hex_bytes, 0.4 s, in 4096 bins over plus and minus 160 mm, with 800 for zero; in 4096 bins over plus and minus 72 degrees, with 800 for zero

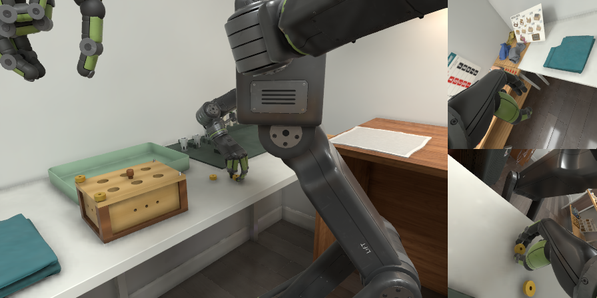R 28 417 987, 1 100 0, 72 0 -70, 17, tips 14 30 124, 24 61 126, 6 62 125, -10 40 60, -21 40 54. L -163 16 331, -1 100 0, 99 1 12, 34, tips 15 -22 124, 23 -71 125, 7 -71 125, -10 -41 66, -21 -39 60. Base. Camera 1192, -1 31 95, 100 3 0

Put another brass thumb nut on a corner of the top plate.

6BC8246618007FF78CFB480080080080080080080080080080280D7E77FC7FE7F18088057FC800800800A60800800800800800800800800800800800800800800800800800800
